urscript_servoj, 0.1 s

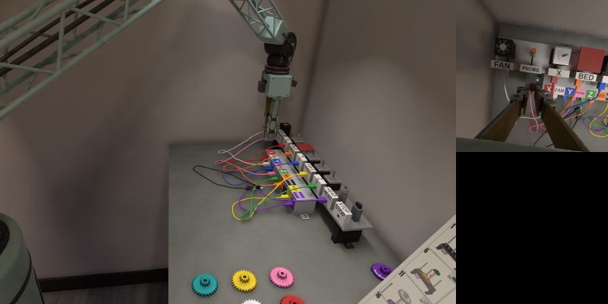R joints 7 55 69 -1 57 39, 990 -133 112, -1 -2 -100, -72 -70 2, 15. Torso joints 166. Base. Camera -18 -588 573, 75 48 -45, 56 -82 8
servoj([0.1305, 0.9521, 1.2075, -0.0251, 0.9881, 0.6809])
rq_move(234)
set_torso([0.166])
set_base([0.000, 0.000, 0.0000])

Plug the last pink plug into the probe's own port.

servoj([0.1329, 0.9718, 1.1691, -0.0162, 0.9883, 0.6750])
rq_move(255)
set_base([0.000, 0.000, -0.0001])
